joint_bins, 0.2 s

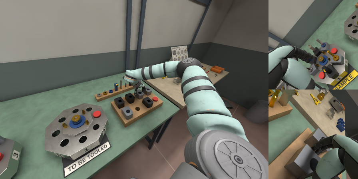R joints 100 72 -108 92 -138 105 -82, 528 -421 929, 0 0 -100, 1 -100 0, 57, tips 13 5 105, 20 74 105, 6 74 105. L joints 141 127 -77 140 153 -118 86, 270 329 1201, 0 0 -100, -100 0 0, 81, tips 13 10 103, 18 -89 104, 3 -90 105. Torso joints 230. Base. Head -36 31. Camera 141 -52 1367, 61 -50 -61, -58 -81 8

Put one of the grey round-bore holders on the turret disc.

126 127 128 127 128 127 130 179 128 128 128 128 128 128 128 128 128 128 128 128 128 128 128 128 255 128 128 128 128 128 128 128 128 128 128 128 128 128 128 128
